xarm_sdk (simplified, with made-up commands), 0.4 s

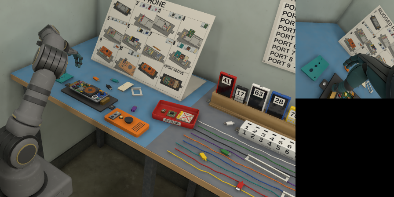R 533 273 83, 0 -1 -100, 100 -1 0, 60, tips 13 3 105, 18 76 106, 3 76 105. Base. Camera -326 -687 804, 69 45 -56, 58 -81 7
arm.set_servo_cartesian([533.4, 272.8, 82.8, 179.7, 0.6, 89.6])
arm.set_gripper_position(635)
arm.move_thumb(13.1, 2.9, 104.8)
arm.move_index(18.0, 75.6, 105.6)
arm.move_middle(3.0, 75.8, 105.2)
base.move(0.0, 0.0, 0.0)

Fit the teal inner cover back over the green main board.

arm.set_servo_cartesian([539.5, 334.6, 39.4, 179.3, 1.4, 90.1])
arm.set_gripper_position(634)
arm.move_thumb(13.1, 3.6, 104.7)
arm.move_index(17.9, 75.7, 105.5)
arm.move_middle(3.1, 76.3, 105.2)
